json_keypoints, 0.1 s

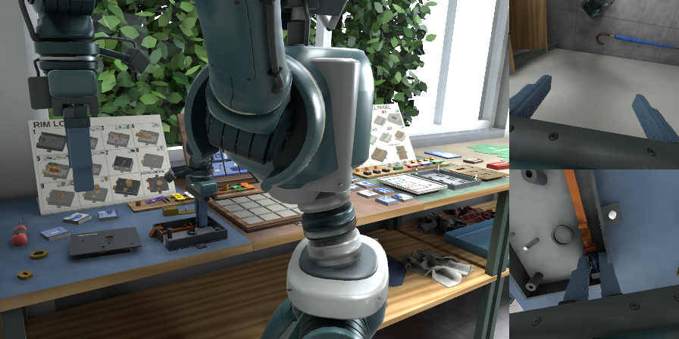R 324 -288 23, 0 0 -100, 70 -71 0, 14. L 252 299 319, -1 -1 -100, -64 76 0, 110. Base. Camera -84 737 452, 24 -94 -25, -97 -25 2
{"right": {"points": [323.4, -288.0, 142.9, 311.6, -275.8, 22.9, 335.8, -300.4, 23.0]}, "left": {"points": [253.0, 300.2, 439.1, 209.9, 349.1, 319.1, 293.7, 249.6, 319.0]}, "base": [0.0, 0.0, 0.000]}

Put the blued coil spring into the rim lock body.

{"right": {"points": [323.4, -288.0, 158.4, 311.6, -275.8, 38.4, 335.8, -300.4, 38.5]}}
